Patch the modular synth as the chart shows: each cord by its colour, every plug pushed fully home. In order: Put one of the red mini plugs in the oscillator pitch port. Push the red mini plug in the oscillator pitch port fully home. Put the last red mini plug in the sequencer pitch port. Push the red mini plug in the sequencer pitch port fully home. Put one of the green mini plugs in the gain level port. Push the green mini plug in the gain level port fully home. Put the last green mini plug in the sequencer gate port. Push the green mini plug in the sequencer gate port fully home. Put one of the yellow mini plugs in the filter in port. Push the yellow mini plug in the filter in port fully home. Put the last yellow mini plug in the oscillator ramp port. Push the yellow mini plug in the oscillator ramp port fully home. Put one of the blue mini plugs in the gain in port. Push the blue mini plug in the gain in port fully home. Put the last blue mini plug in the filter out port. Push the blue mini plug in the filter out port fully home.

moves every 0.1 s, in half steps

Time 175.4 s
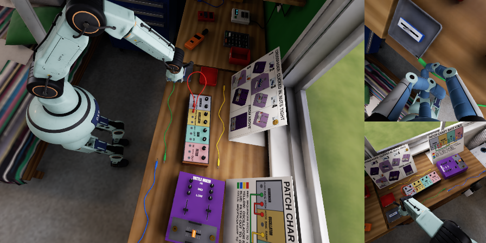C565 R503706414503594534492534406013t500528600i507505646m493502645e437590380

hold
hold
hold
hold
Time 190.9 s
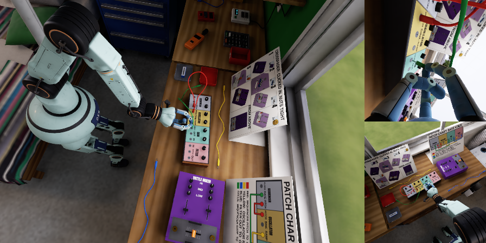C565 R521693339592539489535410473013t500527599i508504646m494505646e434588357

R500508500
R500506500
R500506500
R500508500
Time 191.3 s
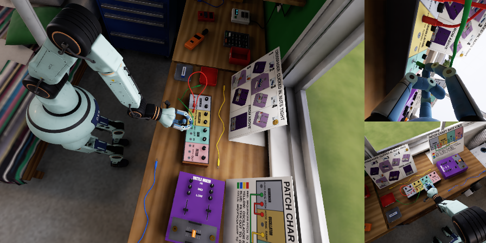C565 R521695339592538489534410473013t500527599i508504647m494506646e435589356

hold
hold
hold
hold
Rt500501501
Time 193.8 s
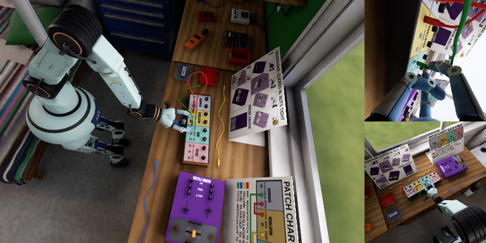C565 R521695339592539489535410473025t500528599i515508647m485509647e436589356

R498500499484490513500
R500498500477488516500
R503498499477488516500
R507500500482490512500
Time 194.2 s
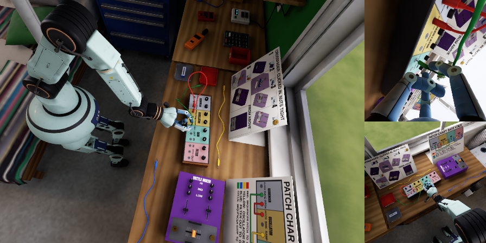C565 R521696339588547490546412489025t500528603i515508647m485509647e433587357

R512500500
hold
R504500501
hold
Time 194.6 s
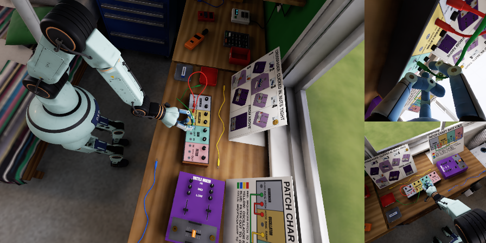C565 R523696339587548490548413494025t500528603i515508647m485509647e433587357

hold
hold
hold
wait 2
Ri497498500m503498500
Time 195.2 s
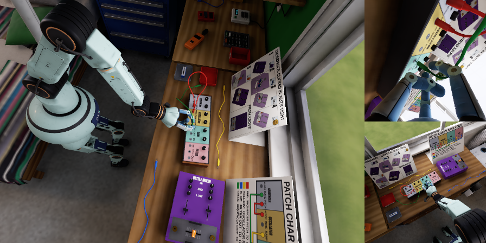C565 R523696339587548490548413493025t500528603i515508647m485509647e433587357

Ri491495499m509494499
hold
hold
R500500500499500502500i490495496m510494496
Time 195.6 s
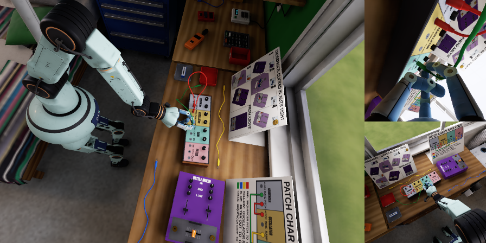C565 R523696339587548490548412493018t500528603i510506647m490506647e433587357

Ri486493494m514492494
Ri483492491m516491492
Rt500500499i481492489m518491490
Ri479494487m520492487
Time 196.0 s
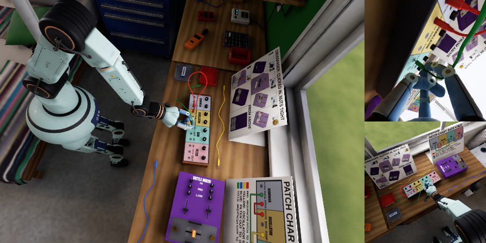C565 R523695339587549490548413494015t500528603i509502647m491502648e432586357

Ri478496488m521494488
hold
hold
R498508499
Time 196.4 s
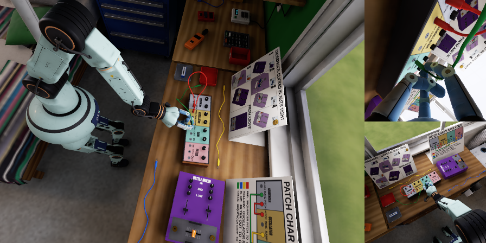C565 R523695339587548490548413494014t500528602i508502647m491502647e432586357

R498512496
R498514496
R498516499
R497518501t500500499i495499496m507500496
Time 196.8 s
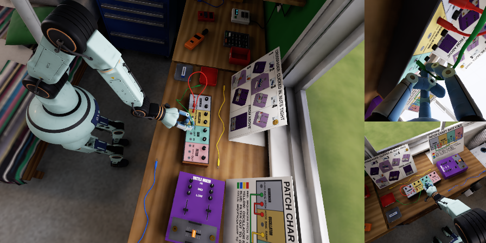C565 R522696338587548490548412494016t500528602i508505648m491505648e433587357

R499520502i494498495m508499494
R500520500i494496494m510498493
R500518500t500500501i489490491m513492491
Ri485484489m516486489
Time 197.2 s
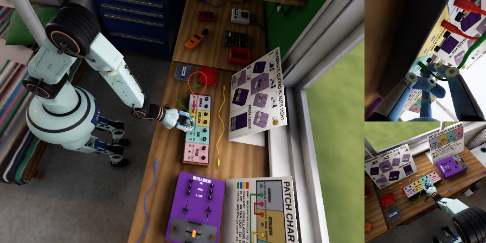C565 R523699338587548489548412494019t500528602i510508646m491508646e435589356

Ri487483491m514484490
hold
hold
Rt500500499i506504500m492505500
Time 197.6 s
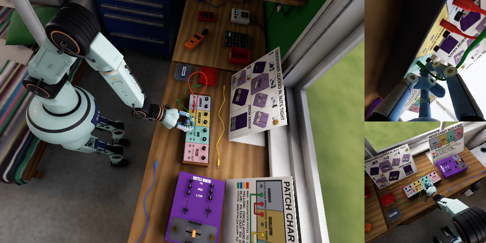C565 R523698338587548489547412494017t500528602i510504646m491505646e435589357

Ri509506499m491506499
Rm491506499
Ri506504500m493504500
Ri500501501m499500501
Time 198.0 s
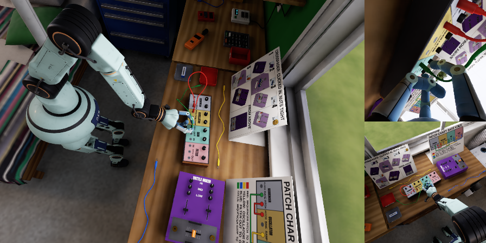C565 R522700339587549490548413494031t500528601i519510646m481511645e435589356

Rt500500501i497499501m502498501
Rm504498501
hold
Rm502499500
hold
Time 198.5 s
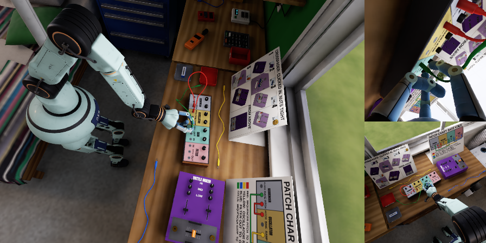C565 R522700339587549490549413494027t500528602i516509646m484509647e435589356

hold
R476498503
R453498505
R443496506
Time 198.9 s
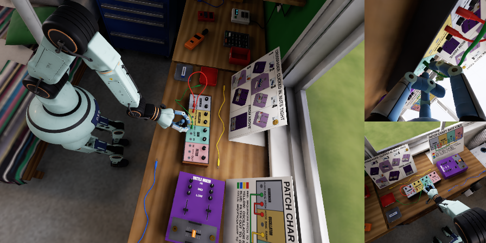C565 R516699339587549489548413494026t500528602i515509646m485509647e434587357

R442494508
R442490508
R443482506503500499500
R448470506509506501500
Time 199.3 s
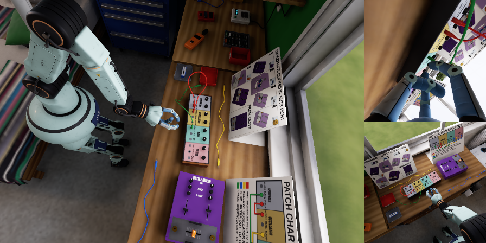C565 R503696341587549490548413492026t500528602i515509646m485509647e428583357

R455462511517512504500
R467460524532518506500
R481466540545524508500
R499482557556530513500
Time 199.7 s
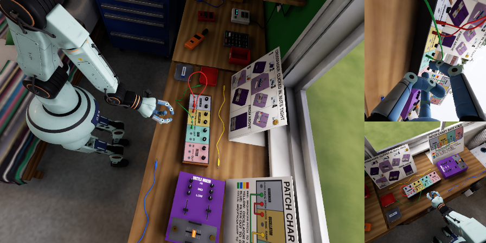C565 R497688348582556491549422461026t500528602i515509646m485509647e414574363

R513498568560532518500
R521506574558534521500
R521508574557536523500
R517510576557540526500
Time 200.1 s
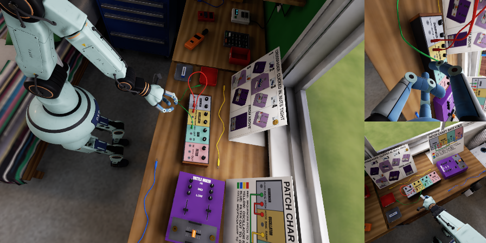C565 R501690364571571498542456420026t500528602i515509646m485509647e410572368

R515510575553542525500
R515512575549544527500
R514514576547546531500
R514514574542548530500
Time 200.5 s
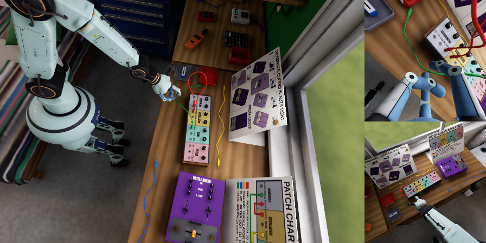C565 R503693380554584505515496401026t500528602i515509646m485509647e413573372

R515514575538550530500
R521514574532552531500
R528516566528554530500
R536516557525556528500
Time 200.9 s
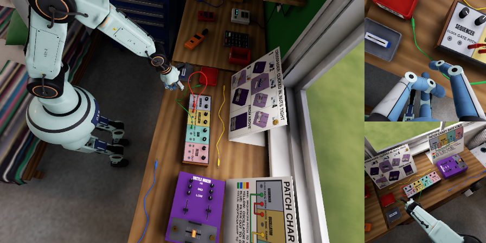C565 R507696394538592507478517404026t500528602i515509646m485509647e421578377

R545516549523558527500
R551520538521562526500
R556524532518562524500
R553530528513560523500
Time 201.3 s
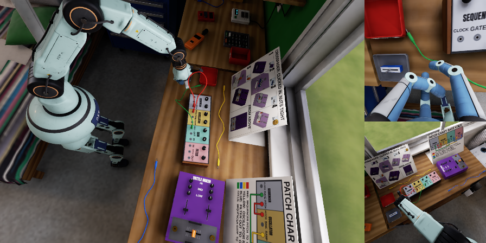C565 R519702404521598508430520431026t500528602i515509646m485509647e435589381

R548536525512556522500
R537538520506534513500
R527536513502510504500
R513522509
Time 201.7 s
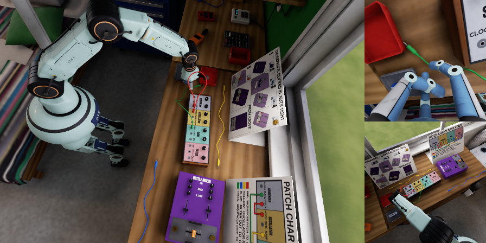C565 R526710408513599508416515448026t500528602i515509646m485509647e445601385

R505508503
hold
hold
hold
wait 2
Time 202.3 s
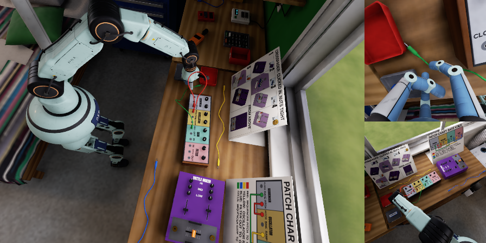C565 R526710408514599509416516448026t500528602i515509646m485509647e446602385

hold
R516504505
R531508511
R534512513
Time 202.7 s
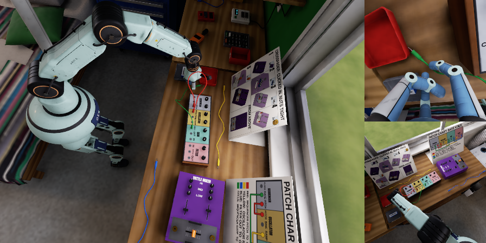C565 R529711410513599509416516448026t500528602i515509646m485509647e448605386

R530514513500502500500
R522514510
R514516507
R511514505
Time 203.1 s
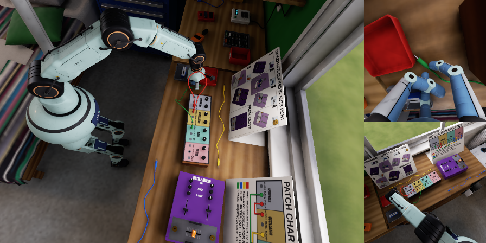C565 R535714412513599508416516449026t500528602i515509646m485509647e452611387

R507514504
R503508502
hold
hold
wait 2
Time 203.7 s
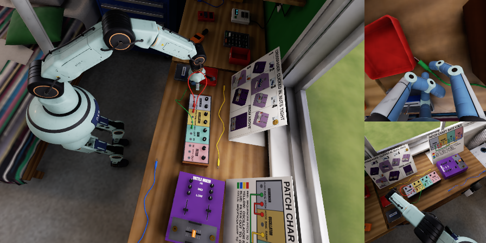C565 R535716412514599508416516449026t500528602i515509646m485508646e453612387

hold
Ri496498500
Rm504498500
Ri496498500
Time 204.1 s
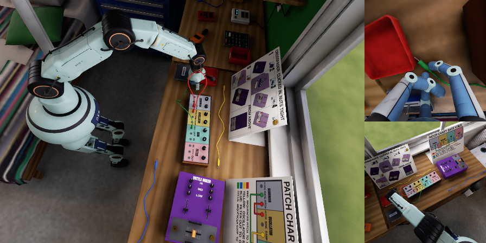C565 R535716412514599508416516449024t500528602i513507647m486508646e453612387

Ri495497499
Ri495497499m504498500
Ri495497498m505497499
Ri494497498
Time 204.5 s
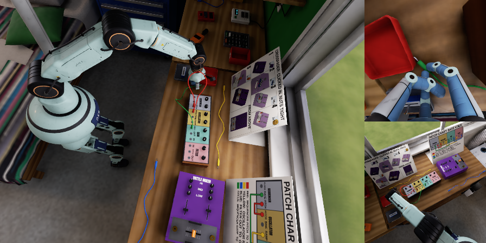C565 R535716412514599508416516449018t500528602i509505646m489506647e453612387

Rt500499498i493497497m507497497
Rt500499499i493498497
Rt500499499i491498496
Rt500500498i490499495
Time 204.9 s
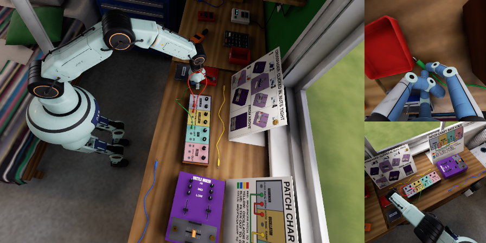C565 R535716412514599508416516449015t500527601i508503646m490504647e453612387

Rt500500499m506499498
hold
hold
R502496501
